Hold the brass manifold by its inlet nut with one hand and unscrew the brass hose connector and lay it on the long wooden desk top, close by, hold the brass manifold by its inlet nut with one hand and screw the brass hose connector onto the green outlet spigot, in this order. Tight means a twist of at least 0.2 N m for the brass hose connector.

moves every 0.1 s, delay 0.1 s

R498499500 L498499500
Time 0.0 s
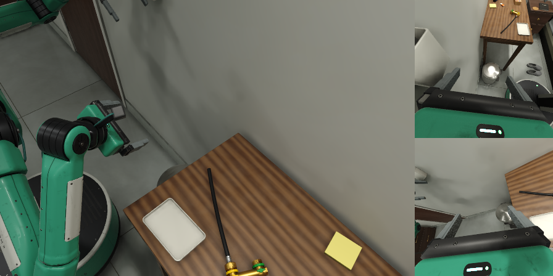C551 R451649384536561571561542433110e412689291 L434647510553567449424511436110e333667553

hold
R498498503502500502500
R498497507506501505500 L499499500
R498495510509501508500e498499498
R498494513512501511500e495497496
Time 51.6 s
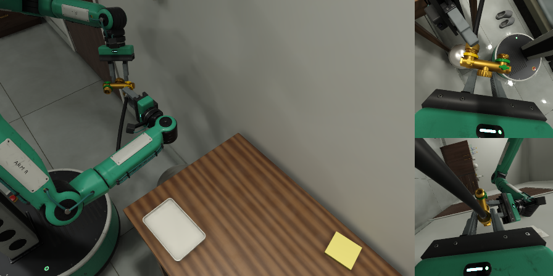C551 R427690454430495571506400499030e401687348 L421692468500590456400500501033e338649535

R500503500499501456500
R501503499499501450500e512489480
R501502499499500450500
R502502499498501450500
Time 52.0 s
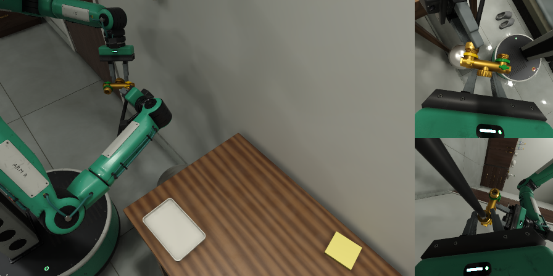C551 R428691454443539572444417500031e405683341 L421692468500589455400500501033e337650535

R503502499499501450500e501492481
R504501499499501450500
R504500499499501449500
R504499499499500449500e481503490
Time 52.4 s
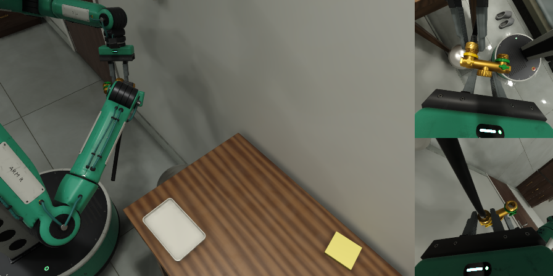C551 R429692454488569572402481502031e406680331 L421692468500589455400500501033e338649534

R504498499499500451500e471508494
R503497499499500451500
R502496499499500451500e452511496
R502496498499500452500e442511498
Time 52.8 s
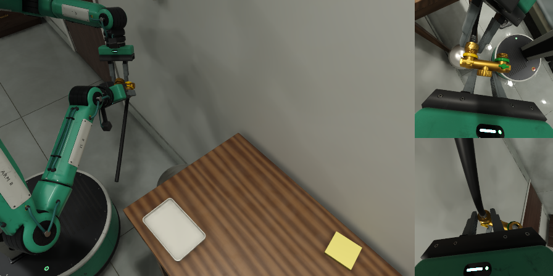C551 R431692454533562571411545503030e393682328 L421692468500589455400500501033e338649534

R501496498499500455500
R501497498498501461500
R500497498499501468500
R500497499499501471500
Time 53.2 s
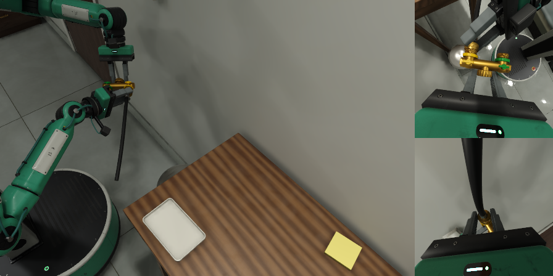C551 R432690454566528570458591503030e367686328 L421692468500590455400500501033e338649534

R499498499499500476500
R499499499499500484500
R499499498500501490500e464499523
R500499498500501492500
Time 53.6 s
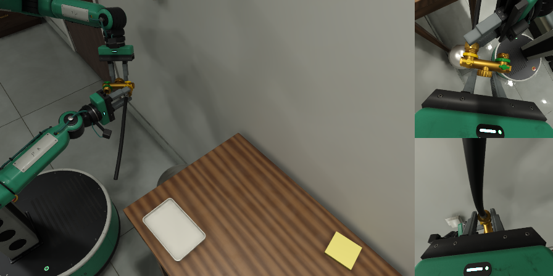C551 R432689454571503570494600502030e343687337 L421692468500589455400501501033e338649534

R500501499499501493500e487499511
R499502499499501493500e516502491
R499501498499500493500
hold
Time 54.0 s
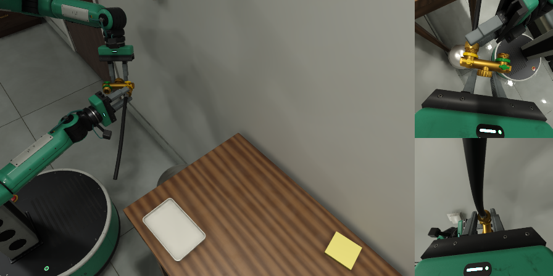C551 R431689454572496569504600502030e340687339 L421692468500590455400500501033e338649534

hold
hold
R499500499500500499511
hold
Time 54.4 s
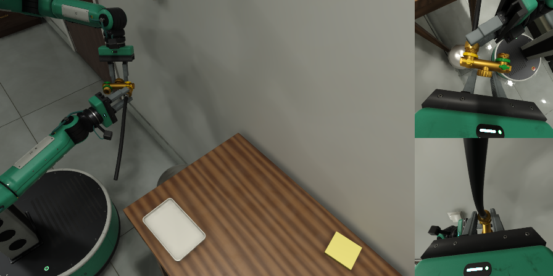C551 R432689453571494570507600502030e345687336 L421692468500590455400500501033e338649534

hold
R499500500499501504500e483500511
R499499500500500507500e472499519
R499497500501500509500e493500506
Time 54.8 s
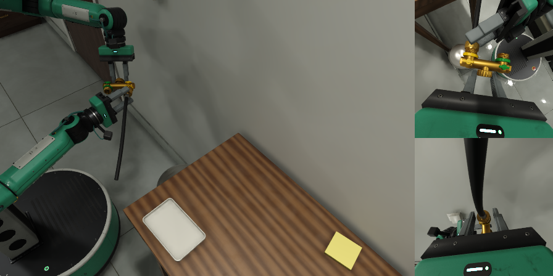C551 R432689453572495569505600501041e344687336 L421692468500590456400500501033e338649534

R500498500501500510500e525501486
R500502500500500511500
R500502499499500511500
R498501500500500510500
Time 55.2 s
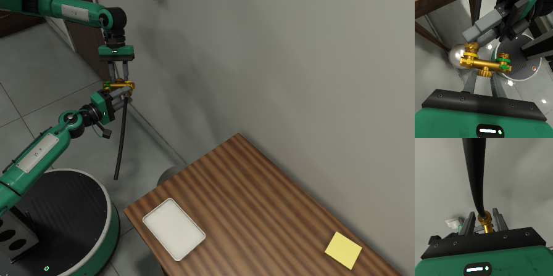C551 R432689453572507569488599502041e349687334 L421692468500590456400500501033e338649534

R498500501500500510500
R499500500500499511500
R500500500500499514500
R500500500501500523500
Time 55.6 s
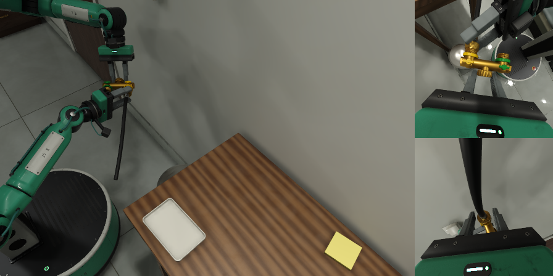C551 R432690454569519570472596502041e360686329 L421692468500590456400500501033e338649534

R499501500501500533500
R498503500500499541500
R497503500500499546500
R496502500501499548500
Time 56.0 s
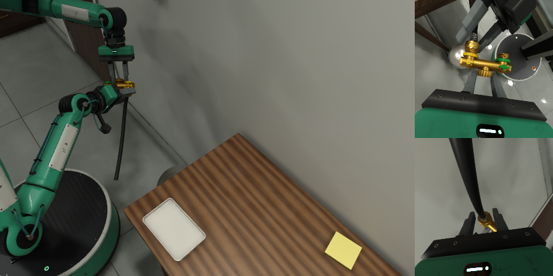C551 R432691454550551570427568503041e381685327 L421692468500590456400500501033e338649534

R495500500501499548500
R495500500500499549500e539491509
R496499500501499550500e530494511
R496498501501499551500e521497513
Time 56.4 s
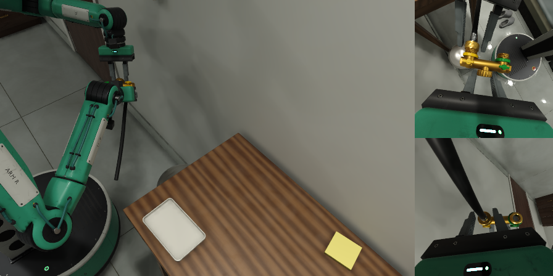C551 R430692454509570571401511502041e401680329 L421692468500590456400500501033e338649534

R496498501501500552500e513501517
R496497501501500551500e506506520
R496496500501500551500e500509523
R496495500501499551500
